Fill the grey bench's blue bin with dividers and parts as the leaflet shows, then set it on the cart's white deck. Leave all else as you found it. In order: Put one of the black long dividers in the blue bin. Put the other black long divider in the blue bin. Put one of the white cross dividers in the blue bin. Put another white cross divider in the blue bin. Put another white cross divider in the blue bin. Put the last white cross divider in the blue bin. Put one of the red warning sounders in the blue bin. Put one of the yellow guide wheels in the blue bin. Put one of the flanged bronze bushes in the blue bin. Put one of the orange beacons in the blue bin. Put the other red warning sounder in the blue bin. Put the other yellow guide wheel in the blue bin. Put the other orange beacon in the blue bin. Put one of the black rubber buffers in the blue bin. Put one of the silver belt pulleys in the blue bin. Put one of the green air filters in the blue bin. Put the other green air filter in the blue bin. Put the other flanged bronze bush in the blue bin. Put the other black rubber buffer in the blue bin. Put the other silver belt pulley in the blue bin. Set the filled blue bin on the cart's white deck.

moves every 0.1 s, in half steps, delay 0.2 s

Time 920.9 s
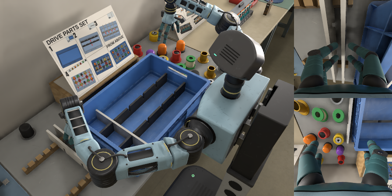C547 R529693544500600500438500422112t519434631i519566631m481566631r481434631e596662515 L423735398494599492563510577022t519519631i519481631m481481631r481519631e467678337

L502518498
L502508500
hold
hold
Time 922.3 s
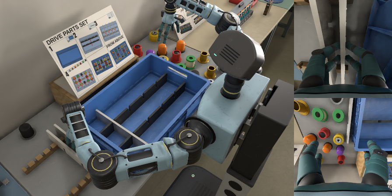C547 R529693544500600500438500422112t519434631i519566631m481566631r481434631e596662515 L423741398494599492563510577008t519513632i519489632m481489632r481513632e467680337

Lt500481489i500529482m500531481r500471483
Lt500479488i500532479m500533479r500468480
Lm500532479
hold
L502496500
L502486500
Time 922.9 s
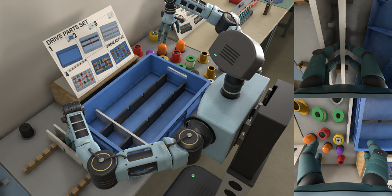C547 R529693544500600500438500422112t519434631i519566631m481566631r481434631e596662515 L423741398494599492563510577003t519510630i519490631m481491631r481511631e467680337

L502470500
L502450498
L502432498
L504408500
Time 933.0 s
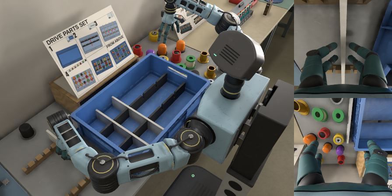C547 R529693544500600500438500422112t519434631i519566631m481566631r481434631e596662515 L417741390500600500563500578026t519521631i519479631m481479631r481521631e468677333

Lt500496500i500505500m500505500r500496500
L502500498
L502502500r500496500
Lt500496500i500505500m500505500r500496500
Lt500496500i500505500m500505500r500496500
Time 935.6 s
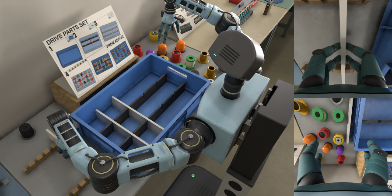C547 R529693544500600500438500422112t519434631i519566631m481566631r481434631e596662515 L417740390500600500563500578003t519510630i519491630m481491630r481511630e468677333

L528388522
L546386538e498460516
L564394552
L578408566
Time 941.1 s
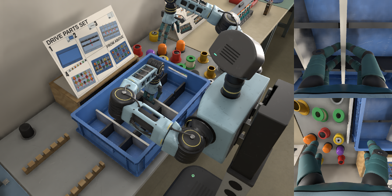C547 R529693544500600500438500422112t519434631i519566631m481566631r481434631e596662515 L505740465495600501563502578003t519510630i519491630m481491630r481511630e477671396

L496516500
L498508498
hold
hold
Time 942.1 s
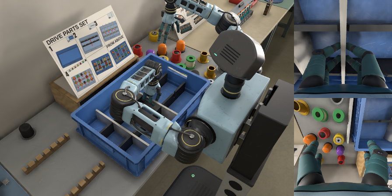C547 R529693544500600500438500422112t519434631i519566631m481566631r481434631e596662515 L504743466499600498563502578007t519512630i519489631m481489631r481513630e477673397

hold
Li500497500m500496500
R500500496t500506500i500494500m500494500r500506500 L500496496t500502500i500497500m500496500r500502500
R500510496498500502500t500512500i500488500m500488500r500512500 L500484496t500502501i500497500
R500524494494500506500t500512500 L498470496r500502501e500480496
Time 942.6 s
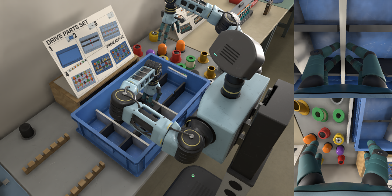C547 R529693544500600500438500422112t519434631i519566631m481566631r481434631e596662515 L504743466498600498563502578013t519515630i519486631m481486631r481515630e477673397

R500550492486502512500t500511500i500489500m500489500r500511500 L484448486t500501501i500498500
R500576488478502518500t500511500i500489500m500489500r500511500 L468428472
R500596488472504522500t500511500i500489500m500489500r500511500 L446422452
R500606486470504524500t500511500i500489500m500489500r500511500 L428426438
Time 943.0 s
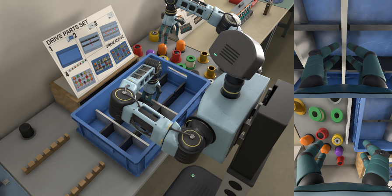C547 R528699544496600495438493422088t519448631i519553631m481553631r481447631e599666517 L503737465498600499563502578018t519517631i519483631m481483631r481518631e475668394

R502596486468504526500t500511500i500489500m500489500r500511500 L416436428
R502582488468504528500t500511500i500489500m500489500r500511500e536538502 L412440424
R504568492470504528500t500511500i500489500m500489500r500511500e532534502 L410446420
R506560494470504526500t500512500i500489500m500489500r500511500 L408448420
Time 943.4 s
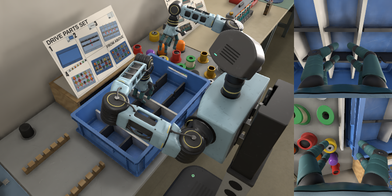C547 R528717541482596477439470427062t519462631i519540632m481540632r481460632e606675518 L490725455498600499563502578019t519517631i519482631m481483631r481518631e469663379

R506556496474504522500t500511500i500488500m500488500r500512500 L406452420
R504552496480504518500t500506499i500489499m500489499r500511499 L406454420500500498500
R502544496488502512500t500504499i500494499m500494499r500506499 L406456420
R502530496494500508500t500503499 L404458418
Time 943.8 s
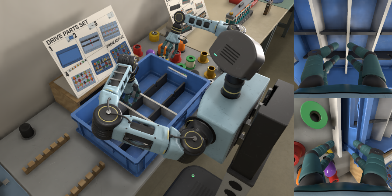C547 R528728540467586462443450435036t519475632i519528632m481528632r481472632e610681518 L474716441499600499563501578019t519517631i519482631m481483631r481518631e466662363

R502516496498500504500t500506499i500493498m500493498r500507498 L402462416e502498434
Rt500501500i500497500m500497500r500503500 L402468416e504500440
Rt500504499i500491498m500491498r500509498 L402478418e506502446
Rt500498501i500501501m500501501r500499501 L404488420
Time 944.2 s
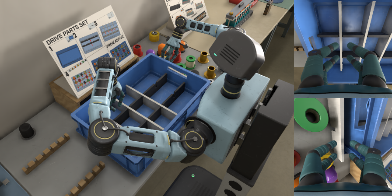C547 R528733540463583458445444438028t519479630i519523631m481523631r481477631e611683518 L459709429500600500563500578019t519517631i519482631m481483631r481518631e466662353

Rt500498501 L414502430500500500500
L430512442
L454520460
L476522478
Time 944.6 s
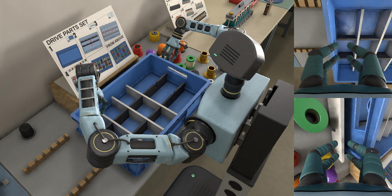C547 R528733540463583458445444438023t519480631i519519630m481519630r481481630e611683518 L442707416500600500563500578019t519517631i519482631m481483631r481518631e467663344

Ri500501500m500501500r500499500 L492516490
hold
hold
hold
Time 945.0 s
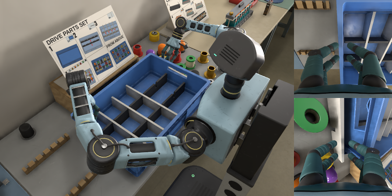C547 R528733540463583458445444438026t519479631i519521631m481521631r481479631e611683518 L436710411500600500563500578019t519517631i519482631m481483631r481518631e467665341

hold
hold
L502500500
hold
hold
L502498500
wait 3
R498510494
R494522490
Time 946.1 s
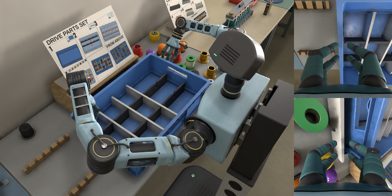C547 R528733540463583458445444438027t519479631i519522631m481522631r481478631e611683518 L436711411500600500563500578019t519517631i519482631m481483631r481518631e467665341

R490532486
R488536486
R492534490
R496530494
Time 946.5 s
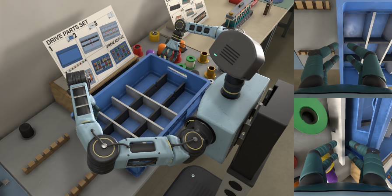C547 R527738538463583458445444438027t519479631i519522631m481522631r481478631e610685518 L436711411500600500563500578019t519517631i519482631m481483631r481518631e467665341

R500526496
R502520498
R502512498
hold
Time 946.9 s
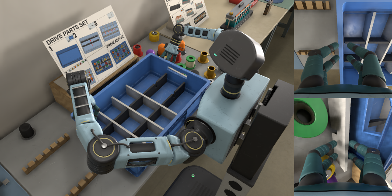C547 R526743537463583458445444438027t519479631i519522631m481522631r481478631e609686518 L436711411500600500563500578019t519517631i519482631m481483631r481518631e467665341

hold
hold
R502500498t500505500i500495500m500495500r500505500
R502502500
Rt500505500
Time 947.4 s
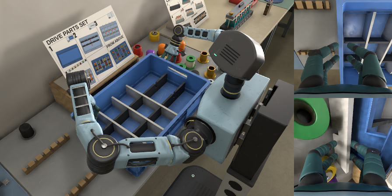C547 R526744537463583458445444438026t519479631i519521631m481521631r481479631e609687518 L436711411500600500563500578019t519517631i519482631m481483631r481518631e467665341

Rt500505500i500495500m500495500r500505500
Rt500505500i500495500m500495500r500505500
Rt500505500i500495500m500495500r500505500
Rt500506500i500495500m500495500r500505500
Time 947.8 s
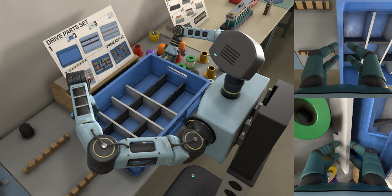C547 R526744538463583458445444438015t519485631i519516631m481516631r481484631e609687518 L436711411500600500563500578019t519517631i519482631m481483631r481518631e467665341

Rt500500499i500499500m500500499r500505500
Rt500506497i500493497m500492497r500507497
Rt500513494i500481491m500481491r500517491
Rt500520490i500471483m500470483r500527483
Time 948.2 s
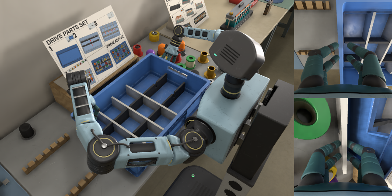C547 R526744538463583458445444438009t519488631i519513631m481514631r481489631e609687518 L436711411500600500563500578019t519517631i519482631m481483631r481518631e467665341

Rt500520489i500471482m500469481r500528482
Rm500470482
R502496498m500471482
R508488504 L502500498500496500500
R514476512r500527483 L502500498500488500500
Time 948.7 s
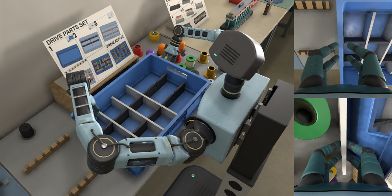C547 R526744538463583458445444438004t519490630i519510630m481511630r481491630e609687518 L436711411500600500563500578019t519517631i519482631m481483631r481518631e467665341

R520460520 L502500498500478500500
R522446522498500500500 L502498498500468500500
R516422516e500474502 L502498498500460500500
R508400506e500464502 L502498498500456500500
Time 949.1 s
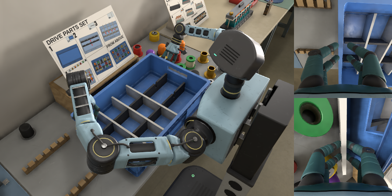C547 R528741540463583459445444438004t519490630i519510630m481511630r481491630e610686518 L436711411500600500558500581019t519517631i519482631m481483631r481518631e467665341

R504380500 L502500498500454500500
R500370496 L500500496500454500500
R492370484502498496500 L500498498500454500500
R480376468506498492500 L502498498500454502500
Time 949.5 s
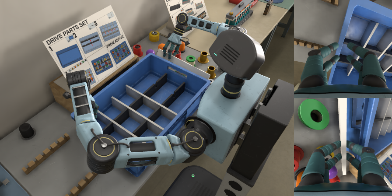C547 R530722542463583458445444438004t519490630i519510630m481511630r481491630e611679518 L436711411500600500532500595019t519517631i519482631m481483631r481518631e467665341

R462396442514496488500 L502500498500454502500
R444422418520496482500e456456496 L502500498500454500500
R432452400524494480500e446460494 L500500498502454500500
R426476390526494476500e432462490 L500500498502454500500
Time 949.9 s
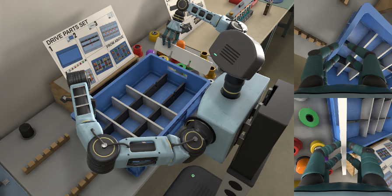C547 R526702536467587463443450434004t519490630i519510630m481511630r481491630e606672518 L436711411500600500504500600019t519517631i519482631m481483631r481518631e467665341

R426498388528496476500 L500498498500454500500
R428512390530498474500 L502498498500456500500e502490502
R436518402530498476500 L502498498500460500500
R448518418526498480500 L504498498500466500500
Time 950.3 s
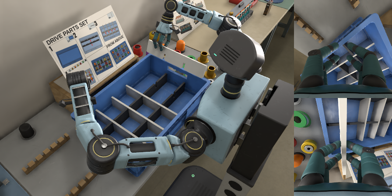C547 R514699520480595475440468427004t519491630i519510630m481511630r481491630e597667517 L436711411500600500479500598019t519517631i519482631m481483631r481518631e467665341

R466520444518500488500 L502498498500476500500
R482520466510500494500 L502498500500484500500
L504498500
R502506496
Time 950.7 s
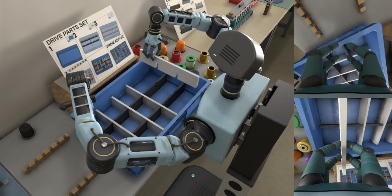C547 R504702505493599491438488423004t519491630i519510630m481511630r481491630e584664513 L436711411500600500459500591019t519517631i519482631m481483631r481518631e467664341

hold
R502500500498500500500
hold
R502498498
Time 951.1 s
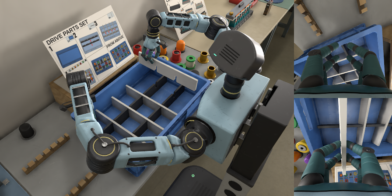C547 R503704504493600493438490422004t519491630i519510630m481511630r481491630e582664512 L436711411500600500456500590019t519517631i519482631m481483631r481518631e467664341

hold
hold
hold
hold
R502510500500500498500
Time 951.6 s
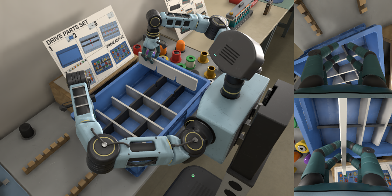C547 R503704504493599492438490423004t519491630i519510630m481511630r481491630e582664512 L436711411500600500456500590019t519517631i519482631m481483631r481518631e467664341

R500524500
R500546500502500500500
R502564500e506522506
R504574500502500502500e506522506
R504572500
